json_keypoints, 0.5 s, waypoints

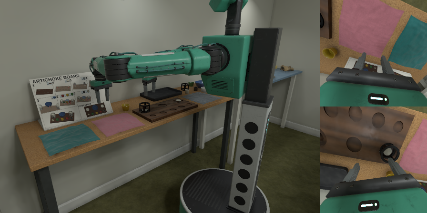R 532 85 132, 0 -1 -100, -9 100 -1, 88. L 636 396 145, 0 0 -100, 15 99 0, 46. Base. Camera -270 1142 523, 53 -77 -35, -83 -56 -1
{"right": {"points": [531.5, 86.2, 251.6, 536.9, 31.4, 131.9, 526.8, 139.4, 131.2]}, "left": {"points": [635.4, 396.9, 264.6, 640.3, 428.9, 144.5, 630.8, 364.0, 144.7]}, "base": [0.0, 0.0, 0.000]}

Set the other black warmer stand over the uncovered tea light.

{"right": {"points": [547.1, -120.2, 254.8, 544.4, -174.7, 135.0, 549.8, -66.3, 134.7]}, "left": {"points": [635.4, 396.9, 264.5, 640.3, 429.2, 144.5, 630.8, 364.2, 144.6]}, "base": [-0.1, 0.0, 0.000]}
